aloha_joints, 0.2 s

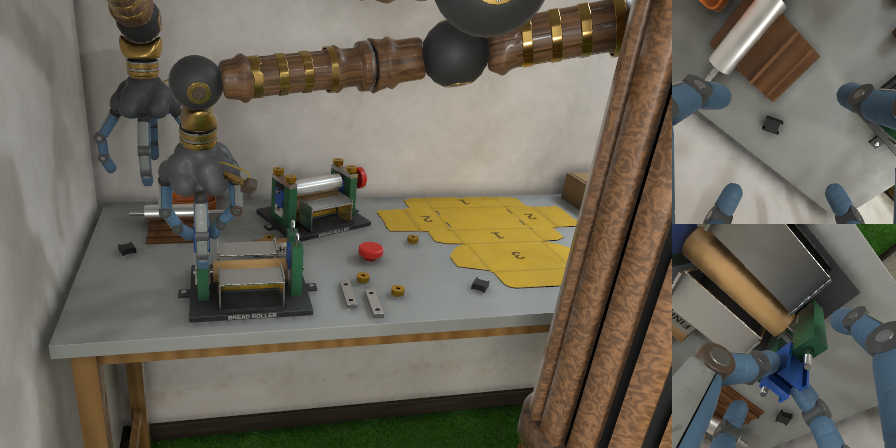R joints -48 73 -78 39 58 -85 6, 472 506 134, 20 -3 -98, 16 99 0, 21, tips 0 -19 178, 72 0 187, 0 22 178, -71 0 187. L joints 63 99 -117 82 104 -64 94, 698 572 188, 1 -1 -100, -17 -99 1, 134, tips 0 77 179, 76 0 178, 1 -77 179, -76 0 179. Torso joints 413. Base. Camera -489 649 594, 84 -35 -41, -36 -93 6
[1.100, 1.728, -2.044, 1.436, 1.811, -1.123, 1.644, 0.68, 0.000, 0.077, 0.179, 0.076, 0.000, 0.178, 0.001, -0.077, 0.179, -0.076, 0.000, 0.179, -0.833, 1.277, -1.357, 0.673, 1.016, -1.485, 0.101, 0.11, 0.000, -0.019, 0.178, 0.072, 0.000, 0.187, 0.000, 0.022, 0.178, -0.071, 0.000, 0.187, 0.413, 0.000, 0.000, 0.000]

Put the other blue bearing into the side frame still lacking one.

[1.100, 1.728, -2.044, 1.436, 1.811, -1.122, 1.643, 0.68, 0.000, 0.076, 0.179, 0.076, 0.000, 0.179, 0.001, -0.076, 0.179, -0.077, 0.000, 0.179, -0.858, 1.257, -1.353, 0.619, 1.005, -1.448, 0.082, 0.03, 0.000, 0.005, 0.163, 0.072, 0.000, 0.187, 0.000, -0.013, 0.154, -0.072, 0.000, 0.187, 0.413, 0.000, 0.000, 0.000]
